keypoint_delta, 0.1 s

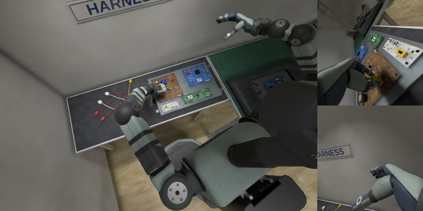R 277 528 550, -87 48 -12, -19 -9 98, 81, tips 13 -10 103, 18 89 104, 3 90 105, -11 90 102. L 26 940 435, 0 98 18, -91 7 -40, 5, tips 12 -27 105, 13 -51 106, 6 -38 53, -8 -36 47. Base. Camera 985, 1 94 35, 100 -1 0

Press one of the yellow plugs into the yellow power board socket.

R500500500500501500500501500 L501502499503498504495499501t500498500i500502500m500500500r500500500 B500500500
